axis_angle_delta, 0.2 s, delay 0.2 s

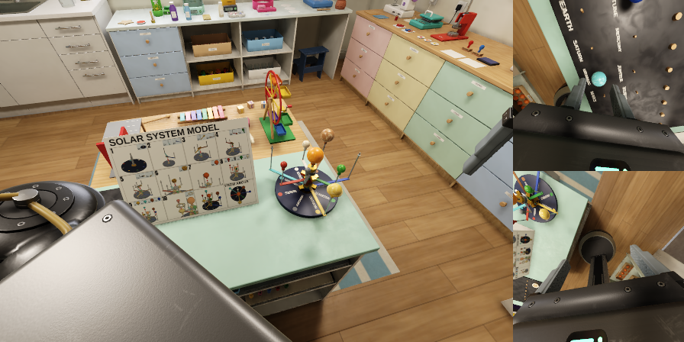R 441 -120 471, 0 0 -100, 0 -100 0, 110. L -169 647 80, -1 0 -100, 92 40 -1, 44. Base. Head 36 48. Camera 113 47 682, 54 39 -74, 59 -81 0

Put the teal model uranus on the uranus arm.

right position: 0.0 0.0 0.0
left position: 0.1 0.1 -2.8
base: 0.0 0.0 0.0
